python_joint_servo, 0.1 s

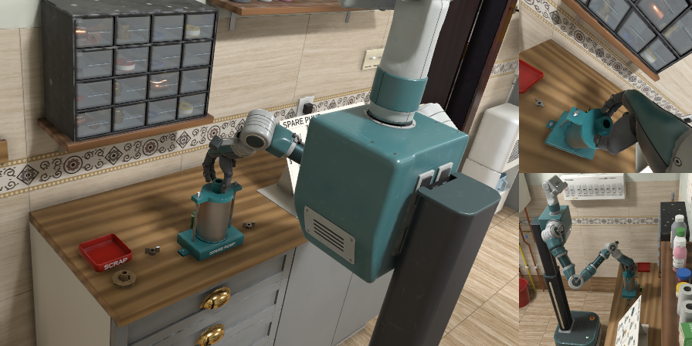R joints 31 31 -39 114 16 -90 49, 536 -108 1043, 1 -1 -100, 100 -8 1, 44, tips 15 18 124, 23 76 125, 6 76 125, -10 40 65, -22 40 58. Torso joints 869. Base. Camera -349 691 1721, 60 -65 -47, -66 -73 15
arm.servo_j([0.536, 0.547, -0.687, 1.993, 0.286, -1.571, 0.847])
arm.gripper.move(0.044)
arm.move_thumb(0.015, 0.018, 0.124)
arm.move_index(0.023, 0.076, 0.125)
arm.move_middle(0.006, 0.076, 0.125)
arm.move_ring(-0.010, 0.040, 0.065)
arm.move_little(-0.022, 0.040, 0.058)
torso.move(0.869)
base.move(0.000, 0.000, 0.000)

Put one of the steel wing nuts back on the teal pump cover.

arm.servo_j([0.602, 0.499, -0.689, 2.002, 0.299, -1.660, 0.844])
arm.gripper.move(0.043)
arm.move_ring(-0.009, 0.041, 0.066)
arm.move_little(-0.021, 0.039, 0.060)
